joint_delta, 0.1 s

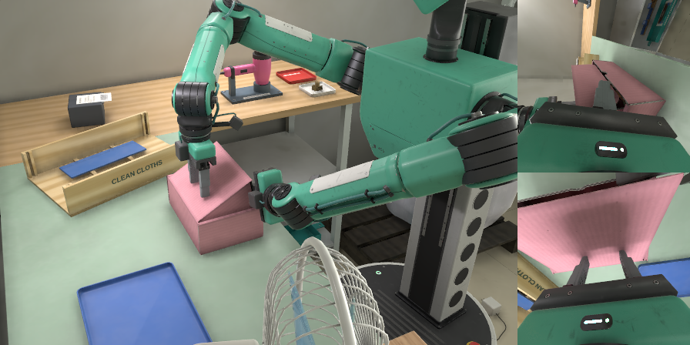R joints 117 27 -118 87 -65 77 58, 647 -145 122, 1 0 -100, 12 99 0, 58. L joints 112 23 -131 102 -145 -31 -33, 541 -82 106, -13 -93 -34, 4 34 -94, 0. Torso joints 510. Base. Camera 1077 761 733, -47 -72 -50, -84 55 -1

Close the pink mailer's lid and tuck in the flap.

R494501497508495493504501 L500502501505501504498501 B500500500
